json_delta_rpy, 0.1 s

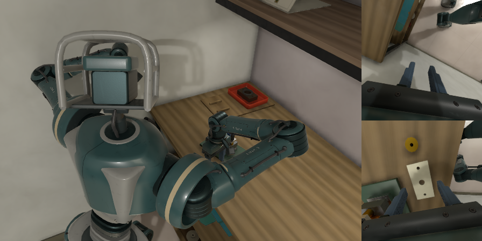R 408 -73 48, 0 0 -100, -99 17 0, 69. L 330 330 221, 0 0 -100, -99 17 0, 32. Base. Camera -341 -491 930, 62 49 -62, 62 -78 1

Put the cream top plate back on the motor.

{"right": {"position": {"x": 0.1, "y": 0.0, "z": -9.6}}}
